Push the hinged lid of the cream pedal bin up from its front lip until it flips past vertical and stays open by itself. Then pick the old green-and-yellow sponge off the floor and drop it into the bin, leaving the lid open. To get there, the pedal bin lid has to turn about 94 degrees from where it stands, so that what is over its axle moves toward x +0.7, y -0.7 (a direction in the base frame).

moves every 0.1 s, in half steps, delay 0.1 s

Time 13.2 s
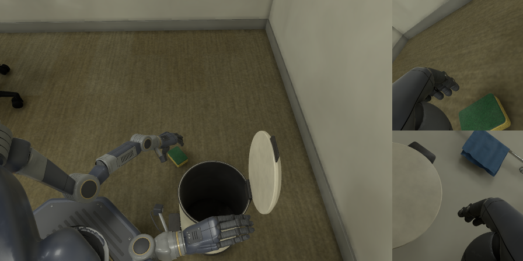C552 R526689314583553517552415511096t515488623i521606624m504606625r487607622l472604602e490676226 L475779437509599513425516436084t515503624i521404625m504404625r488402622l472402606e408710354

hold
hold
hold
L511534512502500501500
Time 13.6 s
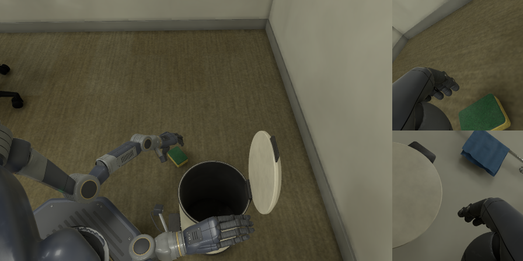C552 R526688314583553517552415511096t515488623i521606624m504606625r487607622l472604602e490676226 L475779437509599513425516436084t515503624i521404625m504404625r488402622l472402606e408710354

L520566523
L519570521
L512562514
L506544506
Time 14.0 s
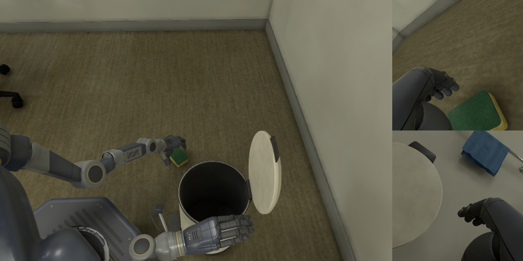C552 R526689314583553517552415511096t515488623i521606624m504606625r487607622l472604602e490676226 L479791440509599514425516436084t515503624i521404625m504404625r488402622l472402606e411706364

L499528502
L490526497499500502500e507480538
L495520496500500500500e507478538
L502510494e498494518
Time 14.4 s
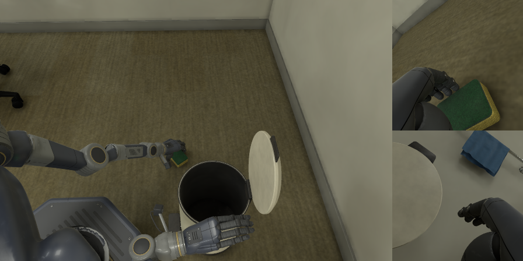C552 R526688314583553517552415511096t515488623i521606624m504606625r487607622l472604602e490676226 L478799441508599514425515436084t515503624i521404625m504404625r488402622l472402606e412702375

L492508491t500496500i500505500m500504500r500504500l500501501e489512496
L492506491t500488500i500513500m500512500r500512500l501508503e490512493
Li500513500m500512500r500512500l501509503e496504499
L497502497t500489500i500513500m500512500r500512500l500512502
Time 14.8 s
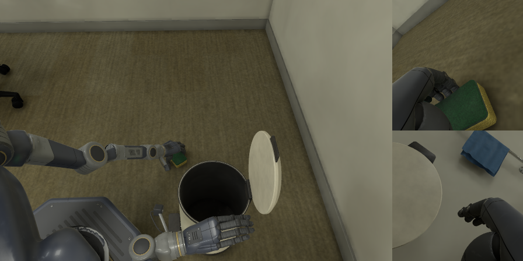C552 R526688314583553517552415511096t515488623i521606624m504606625r487607622l472604602e490676226 L478800439509599514425516436070t515496625i521411625m504410625r488409622l473408608e411702377

Lt500490500i500506500m500511500r500512500l499510500
Lt500491500i500505500m500505500r500505500
L494502500t500497500i500505500m500505500r500505500l500502499
L482504505499500502500t500497500m500505500r500505500l500501500e488514490
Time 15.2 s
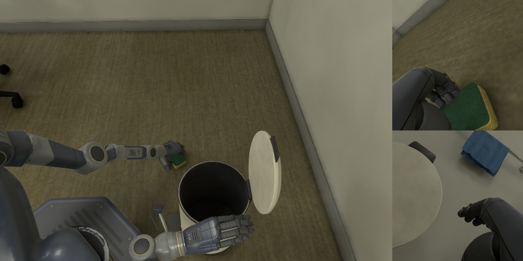C552 R526689314583553517552415511096t515488623i521606624m504606625r487607622l472604602e490676226 L478800439509599514425516436055t515488625i521418625m504419625r488418622l472421609e411702377

L481498507t500497500i500505500r500505500e477526478
L501484498t499496500e472530475
L511478491501500498500e475524480
L508478494t499497500i500501500m500501500r500506500l500504500
